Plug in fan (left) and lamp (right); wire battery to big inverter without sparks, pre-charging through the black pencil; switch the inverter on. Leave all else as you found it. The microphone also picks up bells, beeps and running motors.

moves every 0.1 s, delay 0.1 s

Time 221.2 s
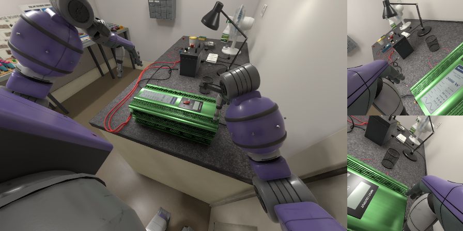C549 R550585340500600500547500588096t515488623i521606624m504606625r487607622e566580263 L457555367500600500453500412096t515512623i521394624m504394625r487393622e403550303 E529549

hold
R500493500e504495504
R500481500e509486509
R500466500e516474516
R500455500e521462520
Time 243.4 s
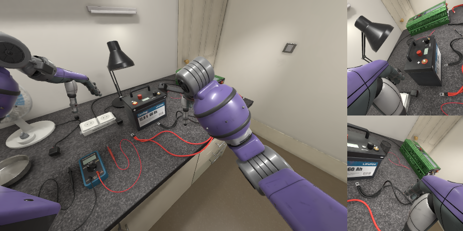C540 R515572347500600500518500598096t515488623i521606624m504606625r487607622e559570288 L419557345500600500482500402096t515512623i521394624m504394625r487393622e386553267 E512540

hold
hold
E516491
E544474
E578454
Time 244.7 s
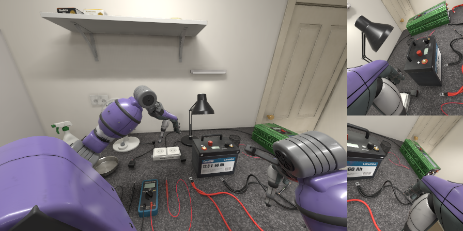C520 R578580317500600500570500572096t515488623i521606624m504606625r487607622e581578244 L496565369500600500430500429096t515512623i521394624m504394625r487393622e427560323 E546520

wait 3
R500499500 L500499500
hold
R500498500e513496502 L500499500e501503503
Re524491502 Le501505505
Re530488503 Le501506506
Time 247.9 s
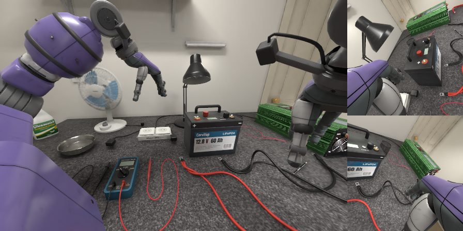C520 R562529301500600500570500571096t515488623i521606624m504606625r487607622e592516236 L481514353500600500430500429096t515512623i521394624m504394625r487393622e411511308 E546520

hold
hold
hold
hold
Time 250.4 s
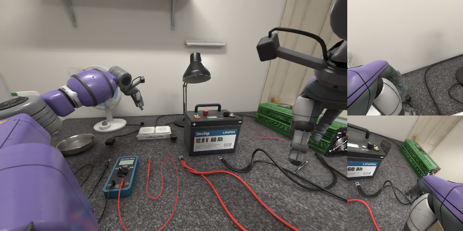C520 R562528301500600500570500571096t515488623i521606624m504606625r487607622e592514235 L452541413523594524528517406035t515478624i521428626m504428625r488427622e414521315 E546520

L497504509501496499500
L499501503
hold
hold
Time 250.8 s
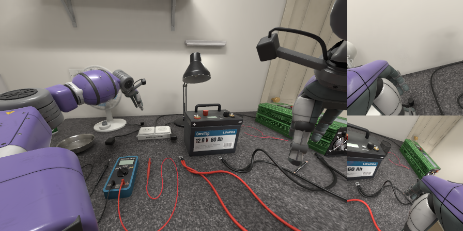C520 R562528301500600500570500571096t515488623i521606624m504606625r487607622e592514235 L450543418523594527536518408035t515478624i521428626m504428625r488427622e416518316 E546520

hold
Lt500504501i500495501m500497500r500501500
Lt500514502i501484502m500489502r500513493
Lt500525501i502474500m501477502r502530475
Lt500528498i502475498m502472500r502530456
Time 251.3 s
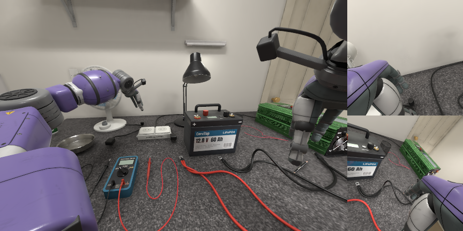C520 R562528301500600500570500571096t515488623i521606624m504606625r487607622e592514235 L450543418523594527536518408064t515493626i522411628m504416627r487444612e416518315 E546520

Lt500520497i502483497m502478498r503516459
Lr501503473
hold
Lr500500494
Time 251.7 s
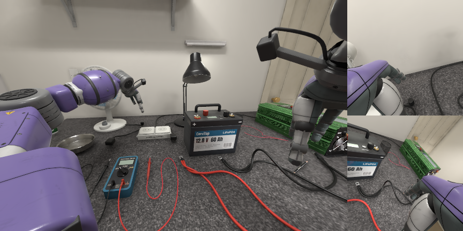C520 R562528301500600500570500571096t515488623i521606624m504606625r487607622e592514235 L450543418523594527536518408096t515512623i524395624m506395625r490460569e416518315 E546520

L500501501500499499500t500493501i500503501m500502500
L498505504500498499500t500487502i500508501m500508500
L497510508500496499500t500484501i500512501m500512500
L496513511500495498500t500488500i500511500m500512500
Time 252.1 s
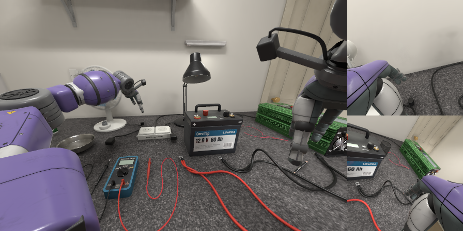C520 R562528301500600500570500571096t515488623i521606624m504606625r487607622e592514235 L450544419523593527538517409087t515503625i524401626m506400625r490460566e416518316 E546520

L495515513501494498500t500490500i500510500m500512500
L493518515501493498500t500489500i500510500m500512500
L493521517501492497500t500485500i500510500m500512500
L493522518501492497500t500489500i500510500m500512500
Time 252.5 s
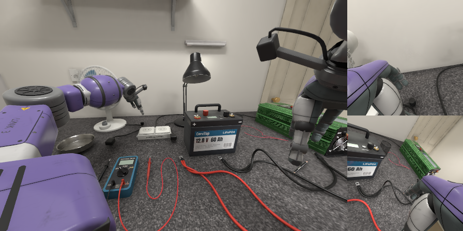C520 R562528301500600500570500571096t515488623i521606624m504606625r487607622e592514235 L447552425523592530547517413057t515488625i524415626m506416625r490460566e420516318 E546520

L493522518501492497500t500497500i500511500m500507500
L492522518501492498500t500498500i500505500m500505500
L493520518501492498500t500501500m500501500
L494519517501492498500t501489498i499505499m500506499r500500499
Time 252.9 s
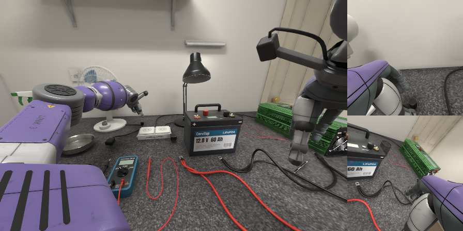C520 R562528301500600500570500571096t515488623i521606624m504606625r487607622e592514235 L443562434523591534559515420040t515480625i524425626m506425625r490460566e430517324 E546520

L495518515501493497500t500499500i500502500m500502500r500500501
L495516512501494498500t500492499i500506499m500504499r500500499
L494514511501495499500t499504500i501499500m500499500r500500501
L496511510501496499500i500499500
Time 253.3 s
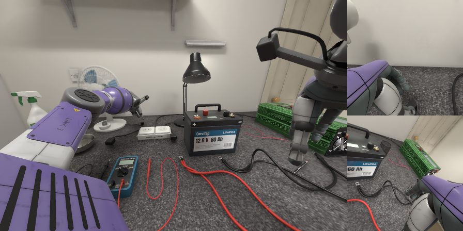C520 R562528301500600500570500571096t515488623i521606624m504606625r487607622e592514235 L441568439523590537566514426030t515474624i524430625m506429625r490460566e436520328 E546520

L497510508500496499500
L498505505
L499502502
hold
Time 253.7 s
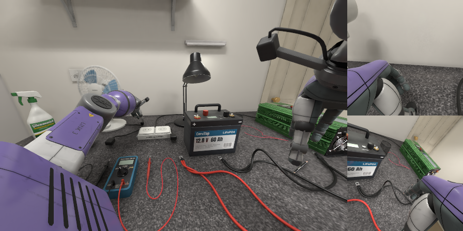C520 R562528301500600500570500571096t515488623i521606624m504606625r487607622e592514235 L440571442522590538569513429036t515479624i523428625m506428625r490460566e442524331 E546520

hold
L502506502501500500500t500498500i500501500m500501500
L504513504t501494500i500503500m500502500r500500499
L503518503t500499500i500501500m500501500
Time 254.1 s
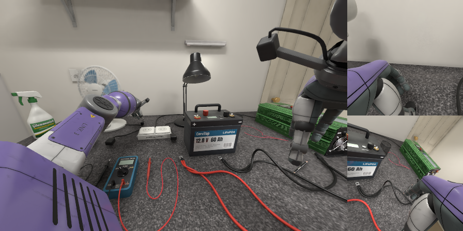C520 R562528301500600500570500571096t515488623i521606624m504606625r487607622e592514235 L441573443522589539569514429034t515478624i523429625m506428625r490460566e443525331 E546520

L501517502t500495499i500503499m500503499
L500514500t501487497i499507498m500507498r500500497
L500510500t500501500i500501500m500500501r500500501
L500505500t501493499i500504500m500503500r500500499
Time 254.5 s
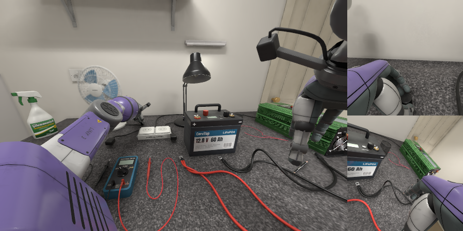C520 R562528301500600500570500571096t515488623i521606624m504606625r487607622e592514235 L441580443522589539569514429020t516469622i523434624m506433624r490460564e446529332 E546520

Lt501490498i500506499m500505499r500500497
Lm500507498r500500497
Lt499506502i500498501m500498501r500500502
Lt500496499i499503499m500503499r500500502
